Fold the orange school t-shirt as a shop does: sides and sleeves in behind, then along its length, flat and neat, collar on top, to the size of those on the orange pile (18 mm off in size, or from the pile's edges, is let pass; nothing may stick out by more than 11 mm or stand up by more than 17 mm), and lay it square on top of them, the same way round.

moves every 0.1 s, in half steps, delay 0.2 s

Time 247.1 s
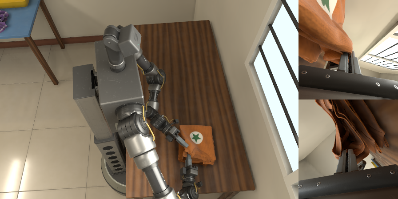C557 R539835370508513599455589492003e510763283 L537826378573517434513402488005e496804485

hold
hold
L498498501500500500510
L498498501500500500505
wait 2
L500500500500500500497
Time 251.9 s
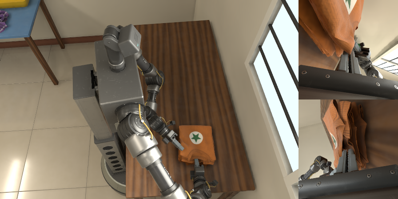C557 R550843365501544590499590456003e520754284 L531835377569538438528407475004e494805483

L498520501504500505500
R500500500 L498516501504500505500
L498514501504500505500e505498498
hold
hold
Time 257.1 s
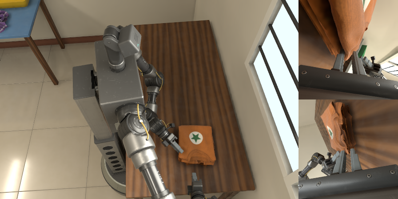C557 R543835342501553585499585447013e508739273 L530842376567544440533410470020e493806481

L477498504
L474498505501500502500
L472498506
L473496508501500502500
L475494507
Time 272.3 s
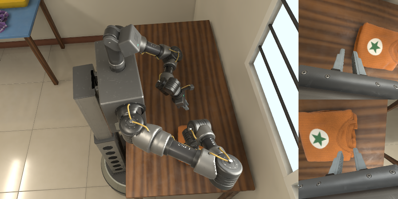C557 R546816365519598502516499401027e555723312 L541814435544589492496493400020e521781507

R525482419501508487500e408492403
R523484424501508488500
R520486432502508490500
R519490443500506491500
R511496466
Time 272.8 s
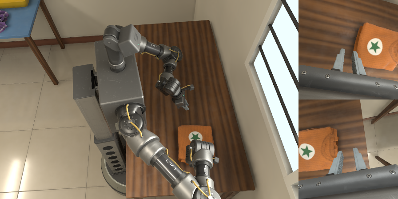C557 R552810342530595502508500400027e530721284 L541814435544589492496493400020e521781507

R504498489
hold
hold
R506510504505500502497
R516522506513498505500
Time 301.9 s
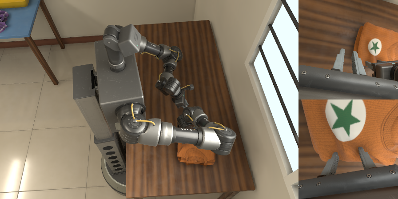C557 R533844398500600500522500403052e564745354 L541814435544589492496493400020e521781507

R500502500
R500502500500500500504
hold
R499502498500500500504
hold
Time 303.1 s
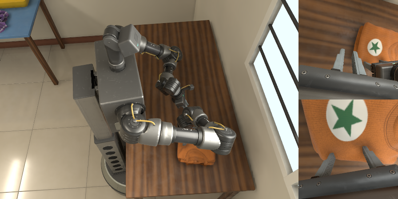C557 R533844398500600500522500403072e564745354 L541814435544589492496493400020e521781507

R503502497
hold
R503502497
hold
hold
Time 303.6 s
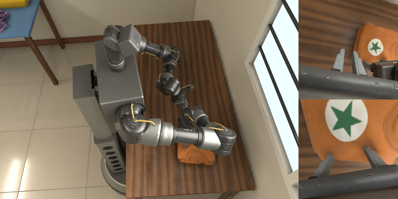C557 R533844397500600500522500403080e564745354 L541814435544589492496493400020e521781507

R501502497
hold
hold
R501488497
R501476497
R502466495
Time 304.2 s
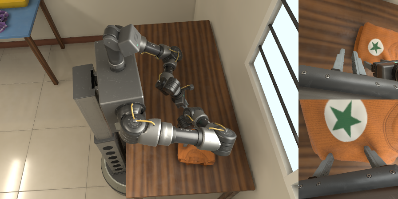C557 R534844397500600500522500403080e564745353 L541814435544589492496493400020e521781507

R502462490
R503462483
R505462476
R508466468
R508472464
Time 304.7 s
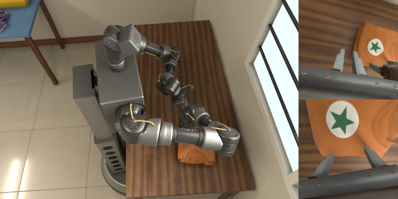C557 R534834394500600500522500403080e565738351 L541814435544589492496493400020e521781507

R509478461e497470455
R508482459
R509486461
R507492466
R504496480
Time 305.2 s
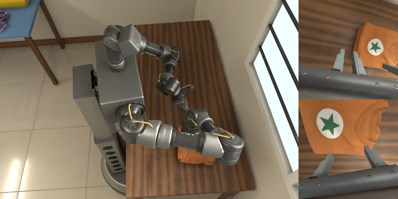C557 R537828384500600500522500403080e565730339 L541814435544589492496493400020e521781507

hold
R500500500
hold
R500500500500500500460
R504502494500500500460
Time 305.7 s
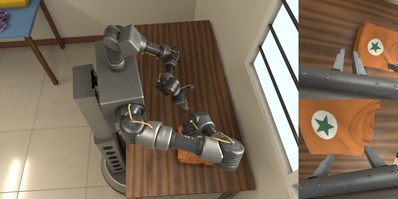C557 R537827380500600500522500403080e563729333 L541814435544589492496493400020e521781507

R507504486500500500460
R510508483500500500460
R512510482500500500462
R512514482
R510516483
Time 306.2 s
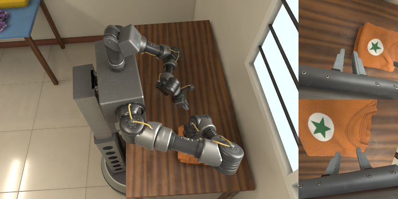C557 R539828377500600500522500403035e562729330 L541814435544589492496493400020e521781507

R509520485
R506522489
R506520493
R505516496
R501510497
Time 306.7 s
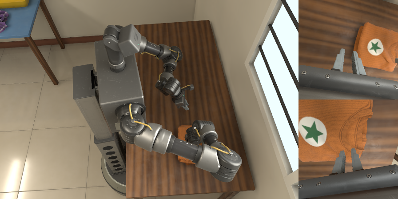C557 R541833374500600500522500403017e560732324 L541814435544589492496493400020e521781507

hold
hold
hold
R501510502
R500522500
R500528500
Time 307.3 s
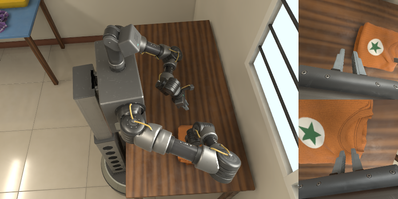C557 R542835373500600500522500403017e559734323 L541814435544589492496493400020e521781507

R500528500
R500524500
R500520500
R498514501
R500508500
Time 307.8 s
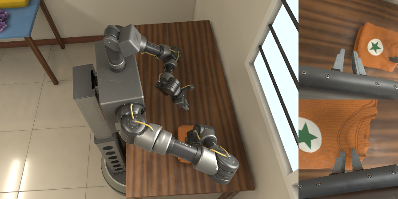C557 R542841373500600500522500403017e558739324 L541814435544589492496493400020e521781507

R501504497
R505502496
R504502494
R506500493
R506500493
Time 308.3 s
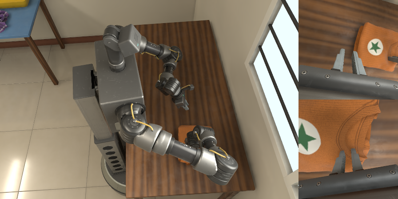C557 R542844373500600500522500403017e558741323 L541814435544589492496493400020e521781507

R506500493
hold
hold
hold
R501490502e505488506
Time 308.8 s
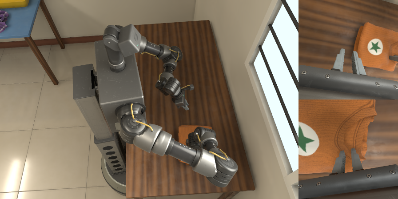C557 R543844371500600500522500403017e557740321 L541814435544589492496493400020e521781507

R499478503
R497472508
R497470512
R495472518
R494474525
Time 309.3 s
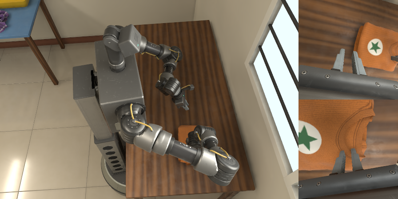C557 R543840372500600500522500403017e558737322 L541814435544589492496493400020e521781507

R490482531
R490490535
R490498535
R490506535
R490516531
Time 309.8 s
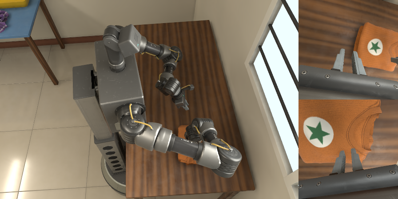C557 R541834379500600500522500403017e562734330 L541814435544589492496493400020e521781507

R492522526
R494528520
R496530515e500522520
R497530508e499520512
R497526503
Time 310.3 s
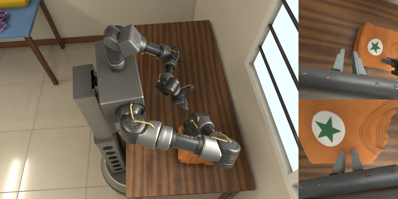C557 R539839386500600500522500403017e563739339 L541814435544589492496493400020e521781507

R498516501
hold
hold
R500492500
R500478500
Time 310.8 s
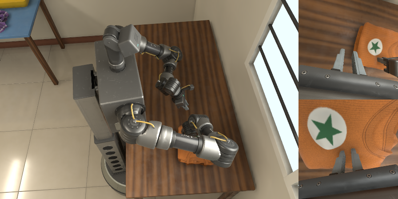C557 R539844388500600500522500403017e563743341 L541814435544589492496493400020e521781507

R501468497
R502464495
R502460490501502497500
R504458485500502496500
R506456480500502496500
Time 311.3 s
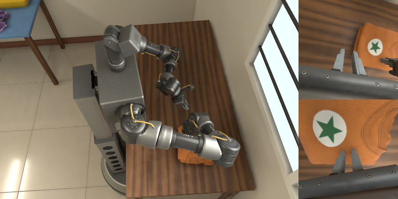C557 R539839387500600500522500403017e564738340 L541814435544589492496493400020e521781507

R508454474500502496500
R510454465499504494500
R512454459500504491500e491456460
R515458451500504491500e484456450
R517460444500506489500e480462441
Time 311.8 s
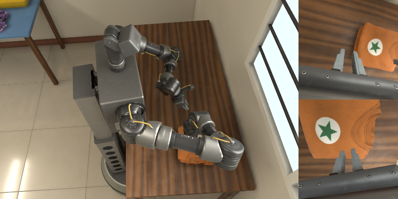C557 R541826381505600500520499402017e563728333 L541814435544589492496493400020e521781507

R519464439501506488500e473466429
R521466434501506487500e462474421
R521472429501506487500e452480412
R523474428502508486500
R523480424502508486500
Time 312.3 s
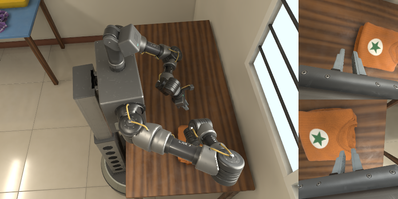C557 R545815365516599501515498401017e556719315 L541814435544589492496493400020e521781507

R521484425502506486500
R520486427501506487500
R520490432501506488500
R519494439502506490500
R516494447502504490500
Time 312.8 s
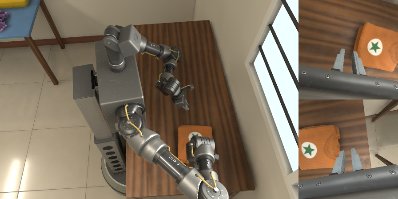C557 R551810347527596502509499400017e536718289 L541814435544589492496493400020e521781507

R508496470
hold
R502500499
hold
hold
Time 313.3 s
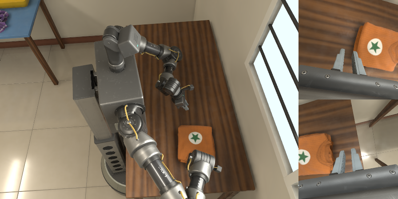C557 R554809335534594502506500400017e520720277 L541814435544589492496493400020e521781507

R498502514501508502540
R499502527505516506540
R501502537508524507540e557482538
R500504539509530509540
R499504542509532509540
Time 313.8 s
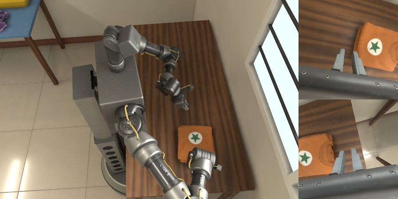C557 R554809337532595502500502400025e525720280 L541814435544589492496493400020e521781507

R498506545509534511540
R497506547509536511532
R499508551508536512500
R500510553508536512500
R500512553508536512500
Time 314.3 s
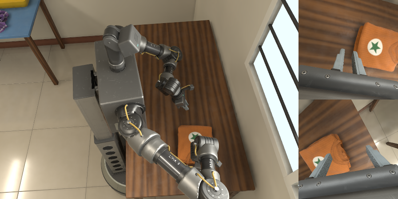C557 R554810349524597501469509405097e540716293 L541814435544589492496493400020e521781507

R497514552505536511500
R498516554505538511500
R499516551505536511500e536502561
R498518549505536511500
R499522547504536509500
